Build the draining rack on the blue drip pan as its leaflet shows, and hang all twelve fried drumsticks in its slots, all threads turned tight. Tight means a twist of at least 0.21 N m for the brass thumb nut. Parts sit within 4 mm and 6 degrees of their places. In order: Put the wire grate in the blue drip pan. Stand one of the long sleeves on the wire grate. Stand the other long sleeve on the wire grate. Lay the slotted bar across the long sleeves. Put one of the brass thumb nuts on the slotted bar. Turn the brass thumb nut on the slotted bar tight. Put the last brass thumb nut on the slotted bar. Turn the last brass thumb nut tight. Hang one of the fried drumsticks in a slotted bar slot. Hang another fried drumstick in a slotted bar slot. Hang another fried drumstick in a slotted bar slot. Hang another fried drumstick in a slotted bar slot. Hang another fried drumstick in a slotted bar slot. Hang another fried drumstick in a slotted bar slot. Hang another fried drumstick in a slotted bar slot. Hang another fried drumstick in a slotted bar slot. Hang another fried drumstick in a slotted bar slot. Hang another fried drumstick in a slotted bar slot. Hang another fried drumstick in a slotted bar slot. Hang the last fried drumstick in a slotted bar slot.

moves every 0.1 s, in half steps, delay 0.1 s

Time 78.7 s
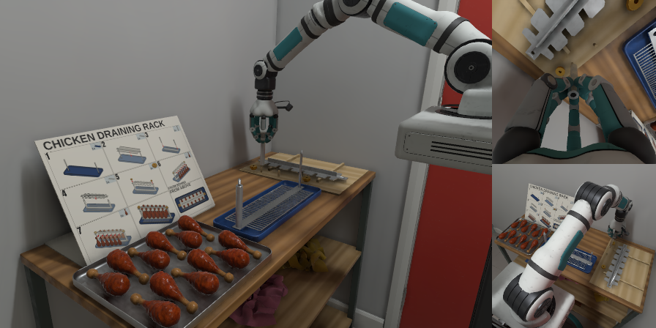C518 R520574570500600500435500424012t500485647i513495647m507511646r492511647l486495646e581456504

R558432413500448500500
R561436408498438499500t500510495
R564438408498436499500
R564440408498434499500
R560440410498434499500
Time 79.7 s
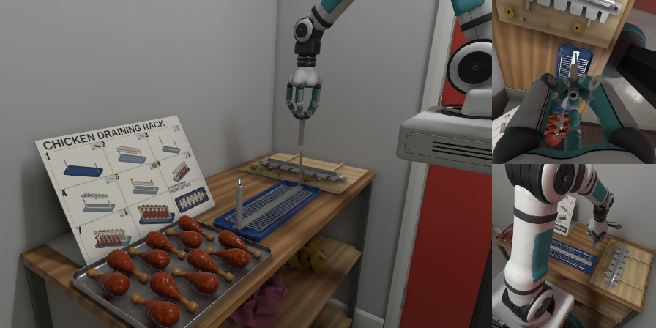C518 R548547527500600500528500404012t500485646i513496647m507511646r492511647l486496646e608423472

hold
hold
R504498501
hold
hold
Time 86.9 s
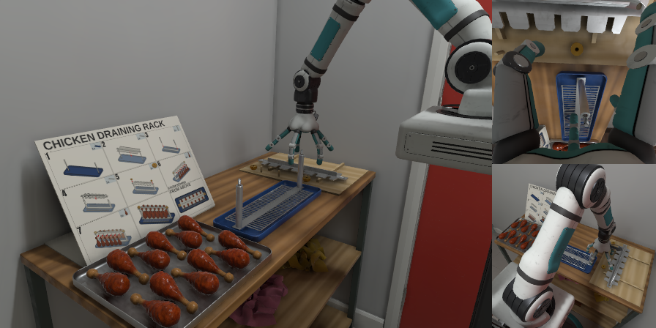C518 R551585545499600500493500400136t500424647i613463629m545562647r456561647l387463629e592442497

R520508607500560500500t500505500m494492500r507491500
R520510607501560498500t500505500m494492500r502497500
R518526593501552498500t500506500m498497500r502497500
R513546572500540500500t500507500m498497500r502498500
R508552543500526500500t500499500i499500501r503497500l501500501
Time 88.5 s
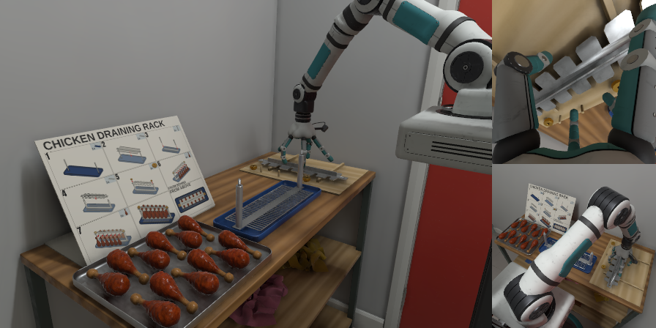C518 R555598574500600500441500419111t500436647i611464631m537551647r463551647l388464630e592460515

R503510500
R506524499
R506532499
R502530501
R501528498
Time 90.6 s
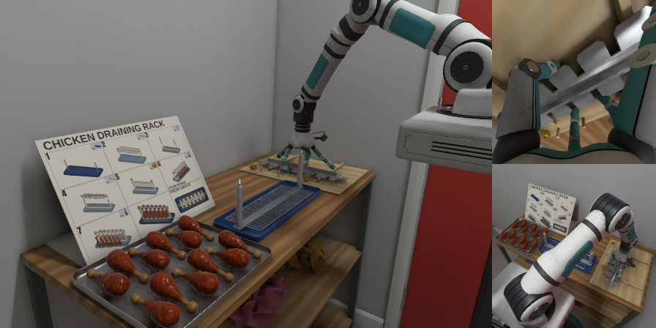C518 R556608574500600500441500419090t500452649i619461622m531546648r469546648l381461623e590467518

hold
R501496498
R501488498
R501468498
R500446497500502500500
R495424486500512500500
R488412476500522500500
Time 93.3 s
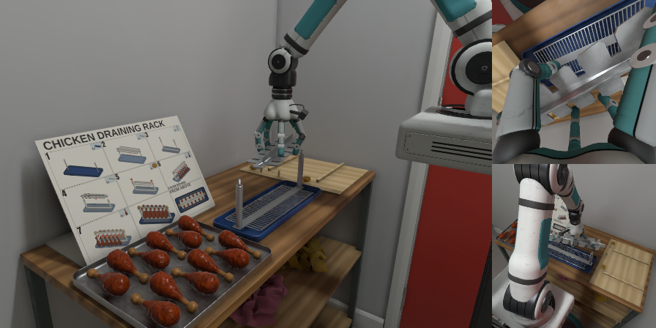C518 R526568500500600501411500545090t500452649i619461622m531546648r470547648l381461623e589431470

R487516458497522500500
R493530480500510500500
R499520494500504500500
R501504498
hold
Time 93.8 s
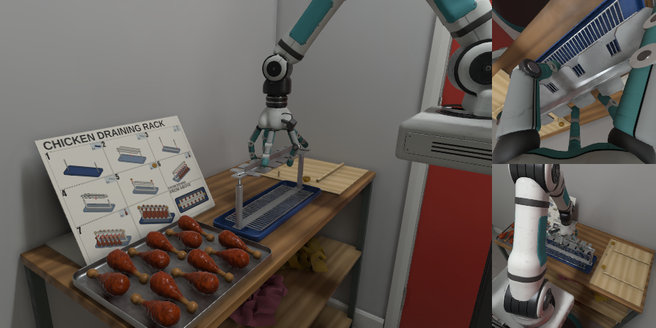C518 R522573492501600500418501558090t500452649i619461622m531546648r470547649l381461623e585433468

hold
hold
hold
R503496502
R505496504
hold
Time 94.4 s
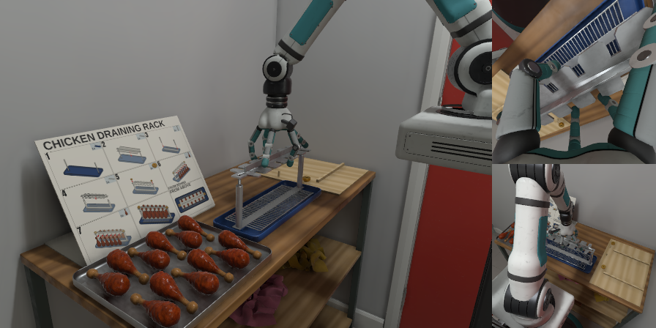C518 R523573492501600500418501558090t500452649i619461622m531546648r470547648l381461623e585433468

hold
hold
R503502500500500503500
R504510498
R504516498
R503516500
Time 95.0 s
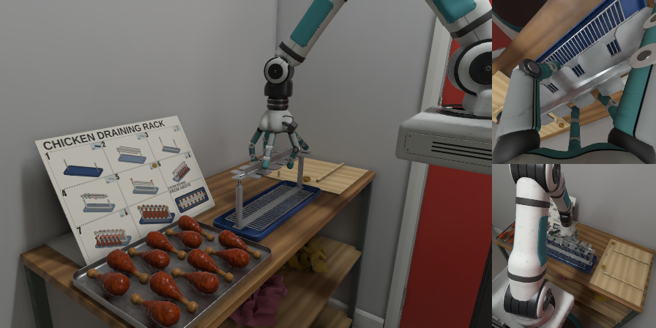C518 R523576491500600500418500558090t500452649i619461622m531546648r470547648l381461623e583434469

R503516500
R503514500
R503508500
hold
hold
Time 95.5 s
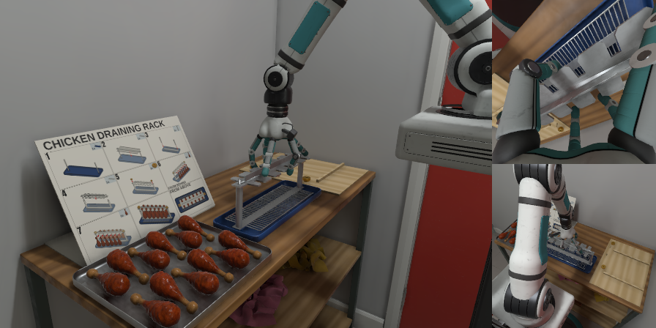C518 R523579491500600500418500558091t500452649i619461622m531547648r470547649l382461623e581435470

Rt500506499m502497500r499497500l501500501
Rt500502500m501499500r500499500
Rt500499500m500501500r499500500l500500499
Rm501501500r499500500l499500499
Rt500499500r498501500l499500499
Rm502501500r498501500
Rt500497499m503503500r497503500
Rt500494498i498501502m507506499r494506499l501500501
Rt500490497i496501504m510509498r490508498l503501504
Rt500488498i495501505m509508498r490508498l504501505
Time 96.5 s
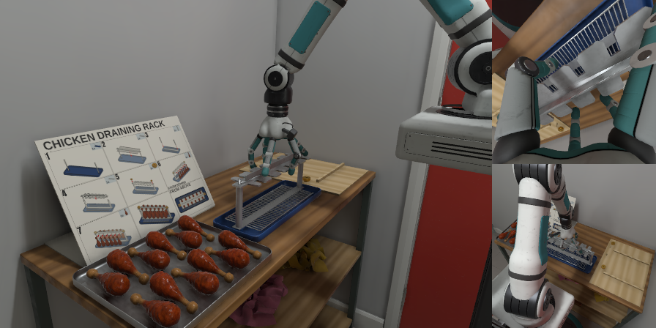C518 R523579491500600500418500558106t500445648i617462624m536552648r465553648l382462624e581435470

Rt500489499i496501504m508508499r492507499
Rm504504500r496504500l503501503
Rt500497500m501501500r499501500
Rm499498500r501499500
Rm498497500r502498500l501500501
Rr502497500
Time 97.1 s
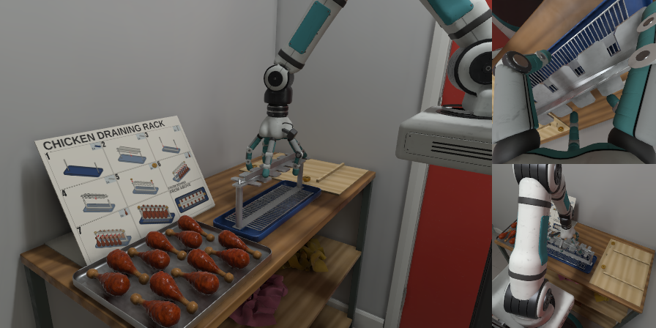C518 R523579491500600500418500558123t500434647i613463628m542557647r458558647l386463628e581435470

R503494500m498497500
R503480500r502497500
R504464501m498497500
R503458502t500501500r502497500
R502464501
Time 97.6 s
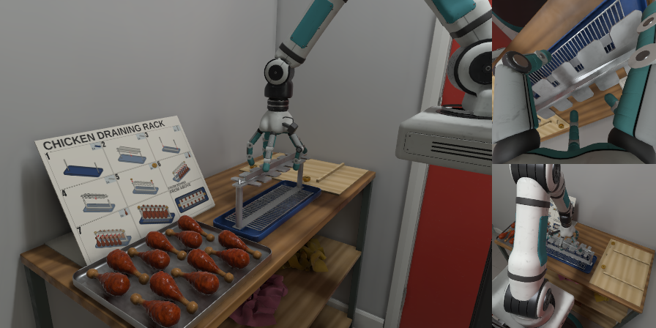C518 R523573491500600500418500558117t500434647i613463628m539554647r461554647l387463629e585432468

R502478501m499499500
R503492500i499500501
hold
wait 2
Rt500496501i496502504m502503501r498503501l504502504
Rt500488502i488504510m507509502r493509502l512504510
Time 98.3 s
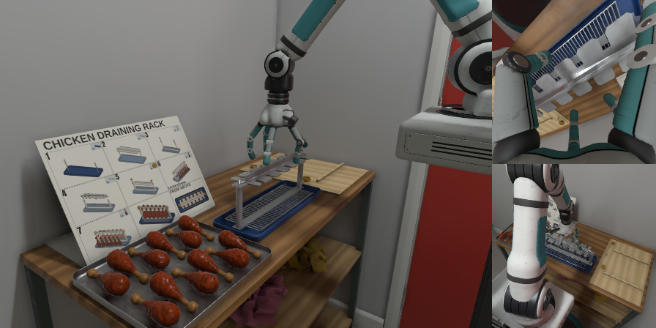C518 R523570491500600500418500558116t500434647i612463630m539554647r461554647l388463630e587431468

Rt500483501i479507514m511515500r489516500l521507514
Rt500481499i477508514m512516499r488516499l523508514
Rt500488499i483506509r492511498l517506509
Rt500492499
Rt500495499
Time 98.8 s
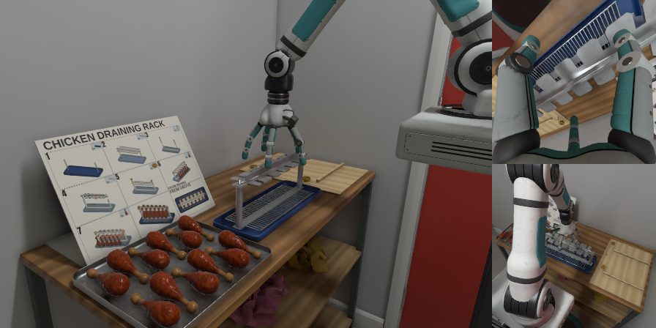C518 R523570491500600500418500558158t500411647i587472646m553573647r448572647l413472646e587431468

Rt500498499
R505498504t500503499i497501500m499499500r501499500l503501500
R514494515500492500500t500507500i494502500m497496500r503496500l506502500
R524488528500482500500t500509500i491503500m495493500r505493500l508502500
R530484537500478500500t500510500i490503500m494492500r506492500l509503500
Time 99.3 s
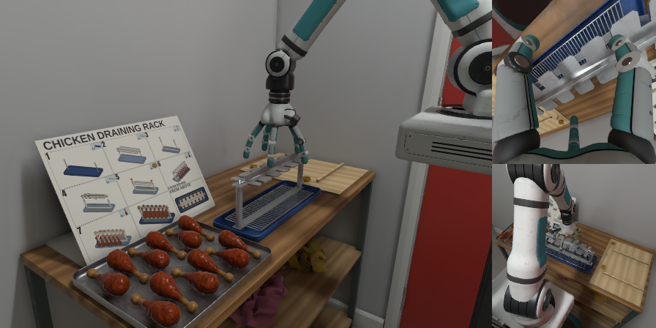C518 R525569495500600500415500552153t500416647i580474646m550569647r451568647l420474647e588431469

R533486540500476500500t500509500i490503500m494491500r506491500l510503500
R533486540500474500500t500507500i490503500m494491500r506491500l510503500
R533486540500476500500t500506500i490503500m494491500r506491500l510503500
R532488541502476501500t500506500i489503500m493492500r507491500l511503500
R532488541502476501500t500506500i489504500m493492500r507491500l511504500
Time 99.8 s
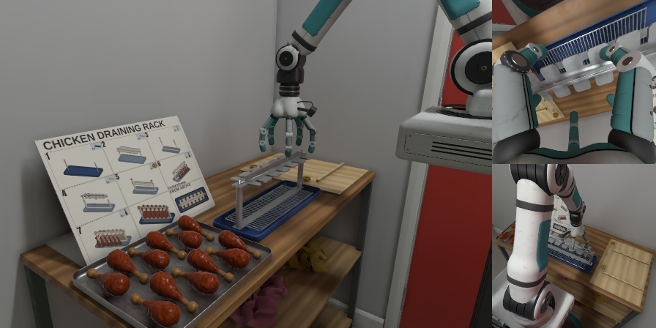C518 R533566506499600500405499531123t500428647i565479646m541555647r460555647l435479647e594428472

R533488540500476500500t500507500i489504500m493491500r507491500l511504500
R533490540501476498500t500508500i489504500m494491500r507491500l511504500
R532492541501476498500t500508500i488504500m494491500r507491500l511504500
R532492541500476500500t500509500i488504500m494491500r507490500l511504500
R532492541500476500500t500509500i489504500m493490500r507490500l511504500
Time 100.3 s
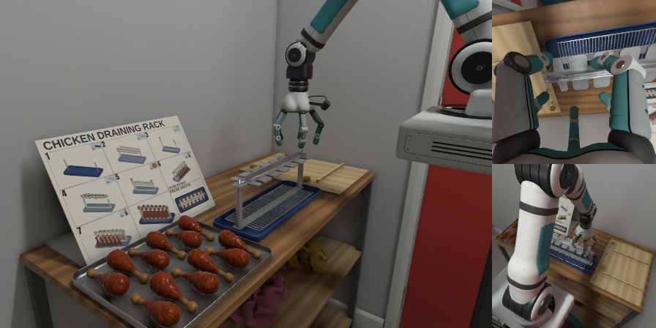C518 R542564517500600500400500508094t500439647i548484647m531543647r470542647l450484647e599427475

R533494540500476500500t500509500i489503500m493490500r507490500l512503500
R532496541500476500500t500509500i489503500m493490500r507490500l512503500
R532498541501476498500t500510500i489503500m493490500r507490500l512504500
R532502541503476500500t500511500i490503500m493490500r506491500l511504500
R532504541502476501500t500511500i495502500m496495500r503495500l505502500
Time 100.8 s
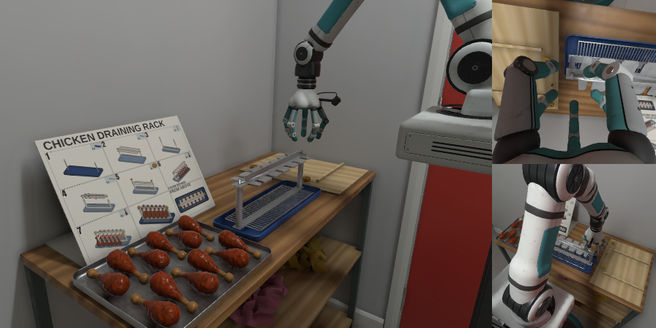C518 R550563529500600500401500484062t500454647i533489647m521529647r480528647l467489647e601428480

R532506541500476500500t500511500i496502500m496495500r502497500l504501500
R530510540500478500500t500511500
R528516539500480500500t500502499i496501499m497495498r503496498l505502498
R527520538501480498500t500505498i490503497m494491496r507491496l510503496
R525526534501482498500t500503500i499500500m500500499r501500500l501500500
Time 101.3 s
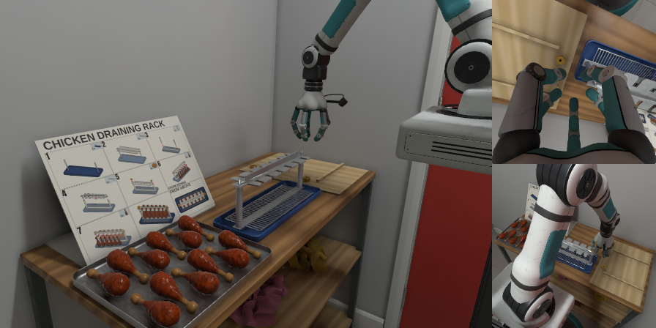C518 R557567540500600500407500464043t500466646i527491646m516522646r484522646l474492645e602430486

R522532531500484500500t500504499i498501499m499499499r501498499l502501499
R518536529500486500500t500507498i493502497m496495497r504495497l506502497
R518538529502488501500t500500501i503499501m502503501r498503501l497499501
R518538526502488501500t500500501i500500501m500500501r500501500l500500501
R518538523500490500500t500498502i507498503m504506503r496506503l493498503
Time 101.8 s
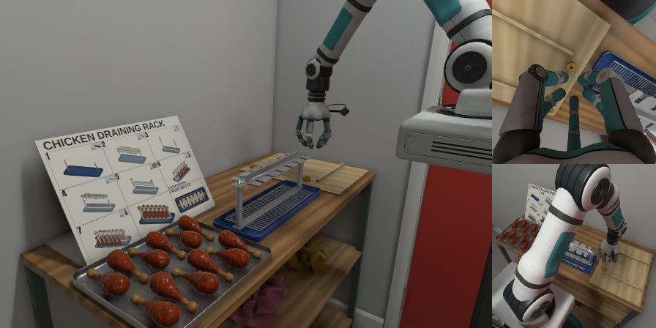C518 R562578548500600500413500451038t500470646i525492645m515521645r485521645l475492645e600436495

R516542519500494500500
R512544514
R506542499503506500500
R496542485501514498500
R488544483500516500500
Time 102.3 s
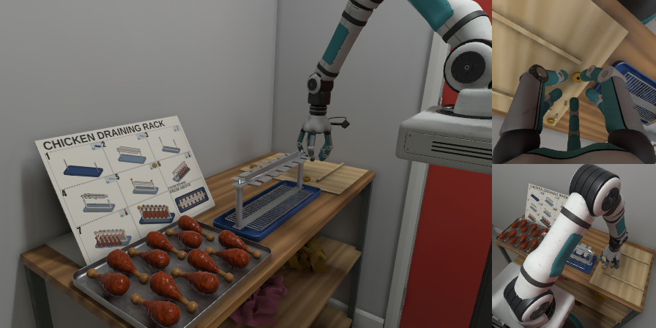C518 R564590550500600500411500453044t500470647i528491647m517524647r483524647l472491646e596443502

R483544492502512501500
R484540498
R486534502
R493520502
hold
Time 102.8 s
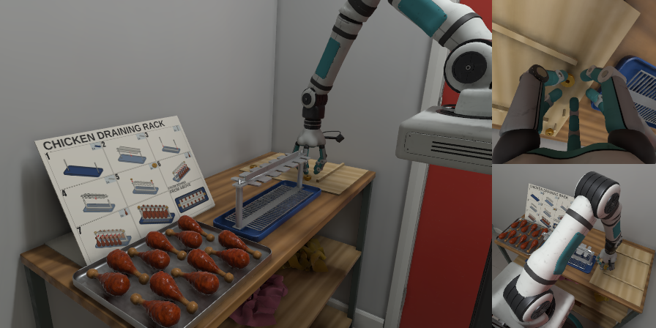C518 R560600549500600500409500458044t500470647i529491647m517524647r483524647l471491646e591450506

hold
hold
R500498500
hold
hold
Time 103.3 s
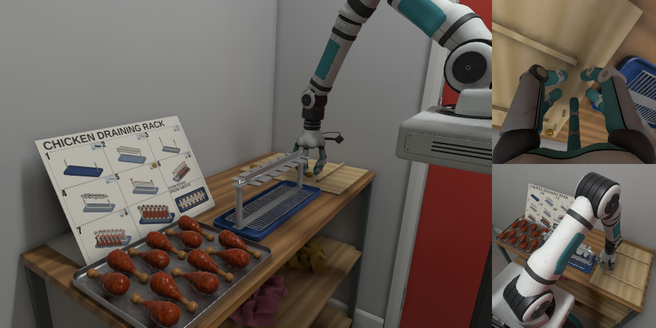C518 R559600549500600500409500458044t500470647i529491647m517524647r483524647l471491646e591450506

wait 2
R507496518
R511496536
R513496552
R516496559
R514496551
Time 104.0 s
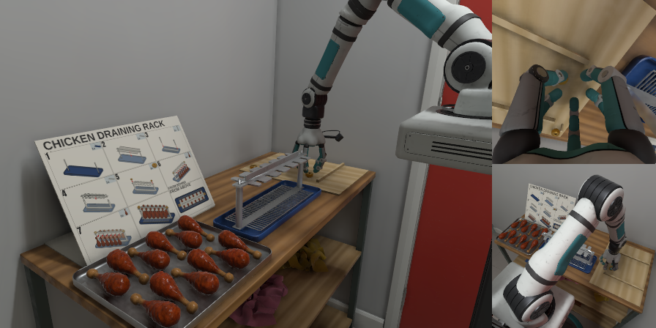C518 R562599560500600500409500458044t500470647i529491647m517524647r483524647l471491646e593453511

R512496537
R507498518500500500500
hold
R500498500
hold
hold
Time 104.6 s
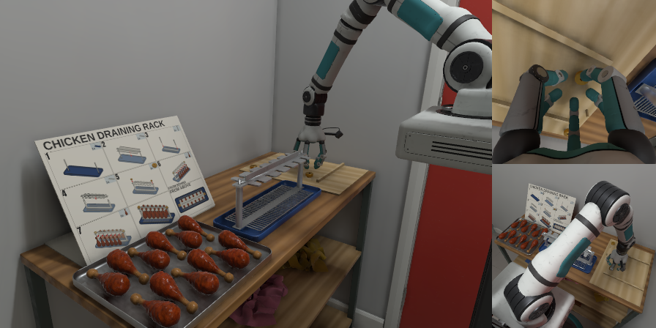C518 R563599565500600500409500458044t500470647i529491647m517524647r483524647l471491646e595455513

hold
hold
R500498497
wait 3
R502500497500490500500
R502500494500478500500
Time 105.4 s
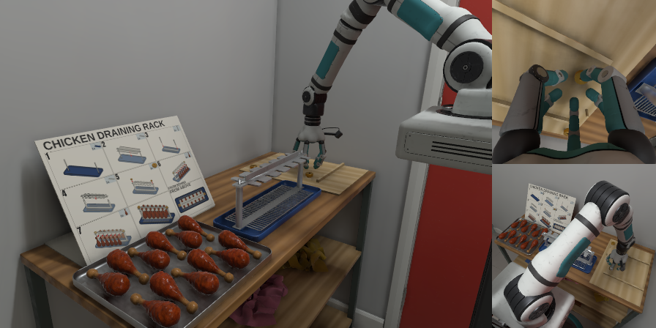C518 R563599565500600500410500455044t500470647i529491647m517524647r483524647l471491646e594455513

R503500492500466500500
R503498492500460500500
R502500491500458500500
R502500491500458500500
R502500491500456500500
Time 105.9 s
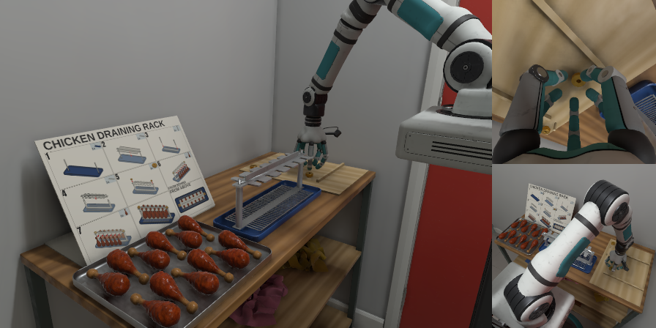C518 R563600563500600500432500426044t500470647i529491647m517524647r483524647l471491646e594454512

R500500493500456500500
R500500493500458500500
R503500492500460500500
R503500492500468500500
R502500494500476500500
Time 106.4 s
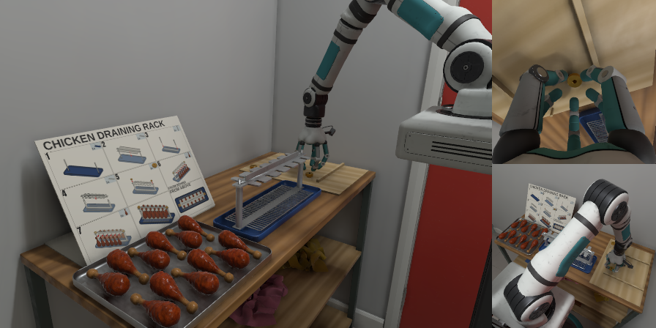C518 R563600561500600500465500406044t500470647i529491647m517524647r483524647l471491646e594454511

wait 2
R501498498500500500500
hold
R501500498
R502514501
R500528503
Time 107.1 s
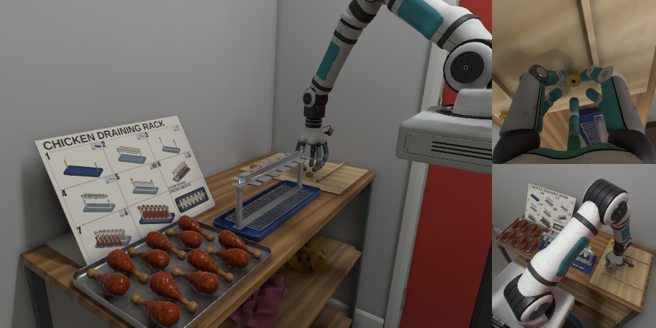C518 R563603561500600500470500405044t500470647i529491647m517524647r483524647l471491646e593455512

R500532500
R501528498
R501516498
hold
hold
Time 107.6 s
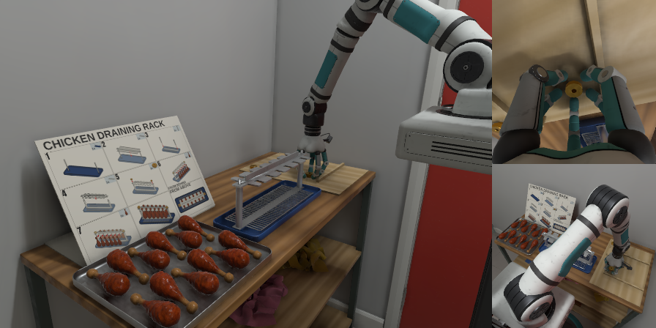C518 R563608561500600500470500405044t500470647i529491647m517524647r483524647l471491646e592459514

hold
Rt500504500i496501500m498497500r502497500l503501500
Rt500508500i493502500m496494500r504494500l506502500
Rt500510500i490503500m494492500r506491500l510503500
Rt500508500i489503500m493491500r506491500l511503500
Rt500506500i494502500m497495500r503495500l505501500
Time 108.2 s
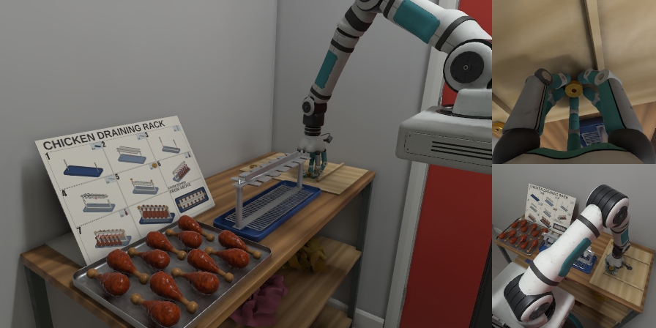C518 R563608561500600500470500405027t500479647i520493647m513518647r488517647l479493647e592459514

Rt500501499i498501499m499499499r501498499l501500499
Rt500506496i492503494m495494495r505493495l508503495
Rt500511494i485505491m491488491r509487491l515505491
Rt500514493i481506489m489484489r512484489l519507489
Rm489485490l518506490
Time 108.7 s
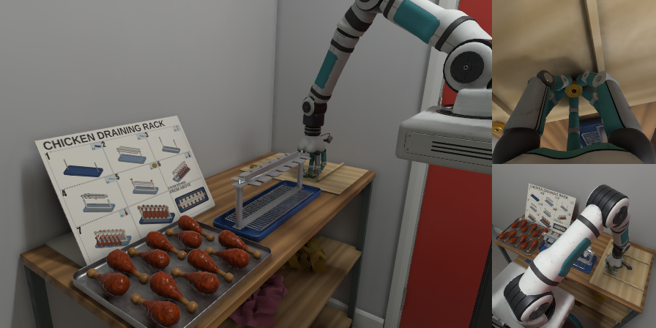C518 R563608561500600500470500405023t500481646i519494646m512516646r488516646l480494646e592459514

Ri482505490
hold
R500484497
R498462493
R490440477499494502500
